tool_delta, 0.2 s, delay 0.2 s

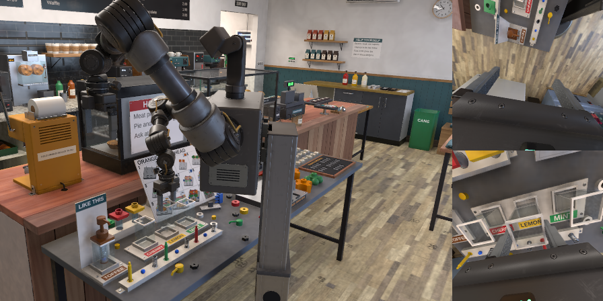R -229 703 1478, 0 100 -1, 61 0 79, 60. L -371 292 1111, 0 100 0, 80 0 -59, 110. Base. Camera 856, 1 29 96, 100 -3 0

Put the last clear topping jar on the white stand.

R499500506500500500495 L500500500 B500500500
